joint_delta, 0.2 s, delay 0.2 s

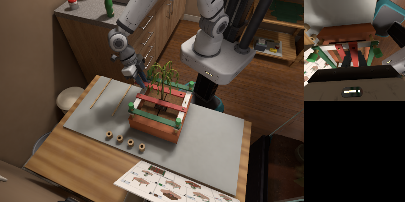R joints 12 29 106 23 62 -140, 524 -23 192, -17 39 -91, -91 -41 0, 21. Torso joints 489. Camera 857 387 797, -39 -42 -82, -72 70 -1

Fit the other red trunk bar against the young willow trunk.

R469499517518477514479
